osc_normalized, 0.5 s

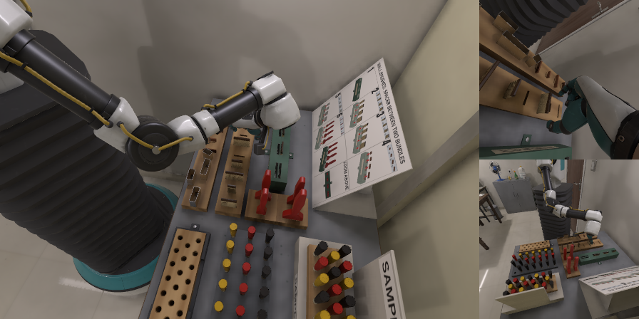R 438 -340 71, 32 15 -94, -35 94 3, 42, tips 15 8 124, 15 85 126, 6 43 74, -10 40 66, -22 39 59. Base. Camera 14 -706 704, 43 39 -81, 70 -71 3

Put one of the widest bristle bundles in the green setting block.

[-0.029, 0.054, -0.067, -0.009, -0.061, 0.336, 0.12, 0.000, 0.000, 0.000, 0.000, 0.000, 0.000, 0.000, 0.000, 0.000, 0.000, 0.000, 0.000, 0.000, 0.000, 0.000, 0.000, 0.000, 0.000]
